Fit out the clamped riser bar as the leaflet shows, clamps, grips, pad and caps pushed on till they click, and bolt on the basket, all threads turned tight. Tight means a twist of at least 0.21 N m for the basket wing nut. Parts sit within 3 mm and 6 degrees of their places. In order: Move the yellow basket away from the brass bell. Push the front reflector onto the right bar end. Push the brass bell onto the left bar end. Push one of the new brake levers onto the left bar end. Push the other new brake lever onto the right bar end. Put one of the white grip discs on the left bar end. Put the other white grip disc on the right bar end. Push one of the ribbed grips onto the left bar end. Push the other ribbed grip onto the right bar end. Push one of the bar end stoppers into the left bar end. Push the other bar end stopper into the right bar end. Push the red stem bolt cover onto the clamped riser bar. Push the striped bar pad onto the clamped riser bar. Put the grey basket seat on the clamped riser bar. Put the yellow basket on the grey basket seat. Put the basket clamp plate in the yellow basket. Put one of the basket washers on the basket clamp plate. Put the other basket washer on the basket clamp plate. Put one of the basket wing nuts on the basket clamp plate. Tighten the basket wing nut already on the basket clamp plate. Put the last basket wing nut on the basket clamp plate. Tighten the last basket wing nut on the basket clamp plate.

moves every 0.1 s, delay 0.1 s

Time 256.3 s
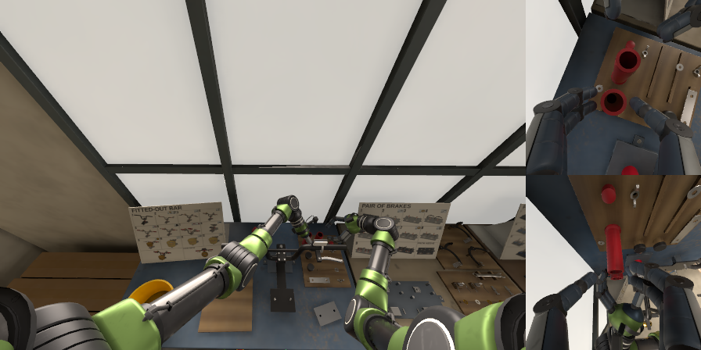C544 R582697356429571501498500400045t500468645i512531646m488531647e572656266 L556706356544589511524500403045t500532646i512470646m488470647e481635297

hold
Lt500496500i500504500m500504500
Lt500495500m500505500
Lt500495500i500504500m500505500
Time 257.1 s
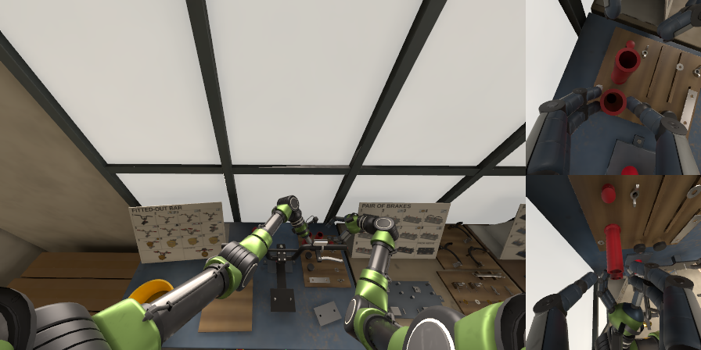C544 R582697356429571501498500400045t500468645i512531646m488531647e572656266 L557706356544589511524500403030t500524646i512476646m488477647e481635297

Lt500495500i500504500m500505500
Lt500500499i500504500m500500499
Lt500495498i500502499m500504498
Lt500487495i500508497m500510497
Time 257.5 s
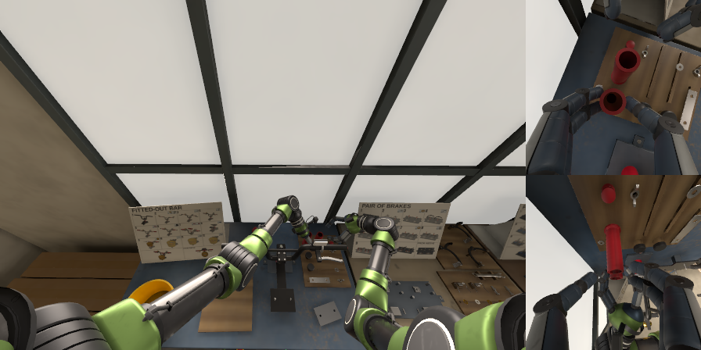C544 R582697356429571501498500400045t500468645i512531646m488531647e572656266 L557706356544589511524500403027t500523646i512478647m488479647e481635297

Lt500479492i500513495m500515495
Lt500479491i500516495m500517495
hold
Lt500481492m500517494
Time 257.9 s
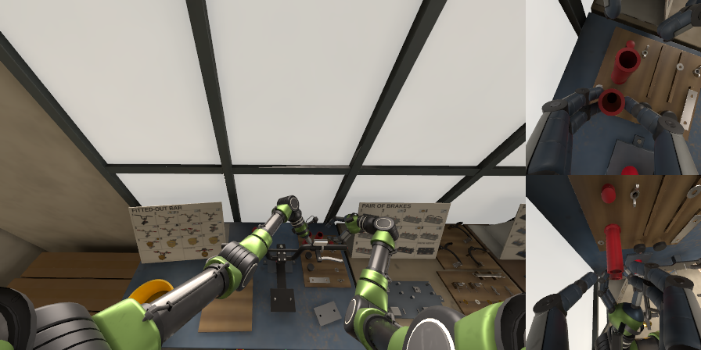C544 R582697356429571501498500400045t500468645i512531646m488531647e572656266 L557706356544589511524500403023t500519644i512478646m488480646e481635297

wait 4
L499498499
hold
hold
L499486499
L497473499500499499500
L485463501497496499500
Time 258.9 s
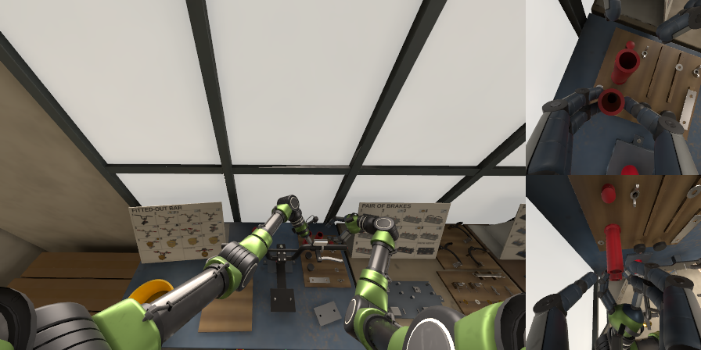C544 R582697356429571501498500400045t500468645i512531646m488531647e572656266 L557705356544589511524500403023t500519644i512478646m488480646e481635297

L469460504493493499500
L452463506488488499500
L440468507485485497500
L433475505484482495500
